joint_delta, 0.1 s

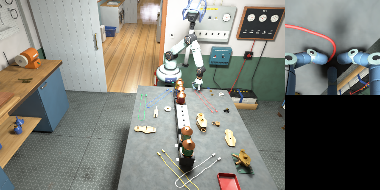R joints -33 34 114 -6 28 -138, 367 249 8, 0 0 -100, -100 6 0, 21, tips 0 -18 133, 16 9 133, -16 9 133. Torso joints 309. Base. Camera 2166 -510 1196, -82 6 -57, 6 100 1

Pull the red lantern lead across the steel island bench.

R500506501499492501499t500500501i500500500m500500500 B500500500
